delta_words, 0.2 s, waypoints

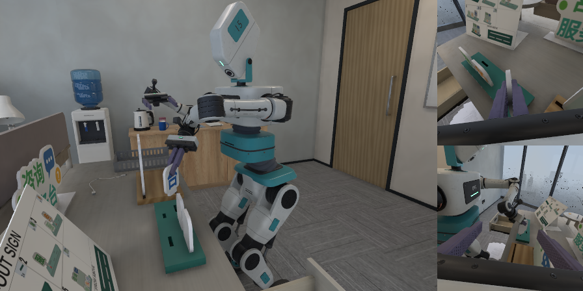R -297 104 1322, 47 24 -85, -88 4 -48, 128. L -194 325 896, -26 64 -73, -94 0 34, 9. Base. Camera 1208, 0 24 97, 100 2 0

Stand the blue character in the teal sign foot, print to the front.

R right 0 L right 12 down 6 near 29 ccw 18 close 9 B500500500
